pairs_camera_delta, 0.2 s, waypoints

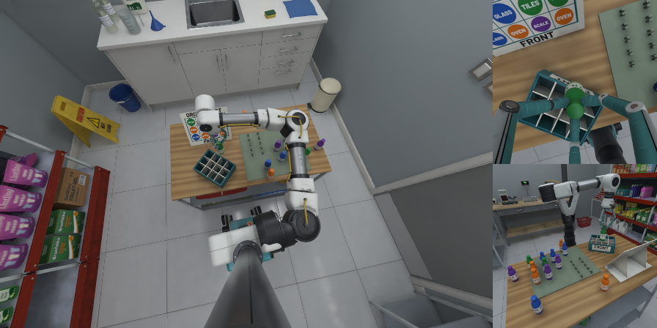R -158 -117 930, 3 38 92, 80 54 -25, 20, tips 0 -16 198, 15 8 199, -15 8 199. Base. Camera 1854, 0 -37 -93

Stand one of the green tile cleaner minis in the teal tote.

position x=-69 y=+23 z=-9 rotation rx=-0.1 ry=-1.3 rz=-1.9 grip=-15 thumb thumb_x=+0 thumb_y=+12 thumb_z=-4 index index_x=-19 index_y=-11 index_z=-7 middle middle_x=+19 middle_y=-11 middle_z=-7 | base forward=+0 left=+0 turn_left=+0.0
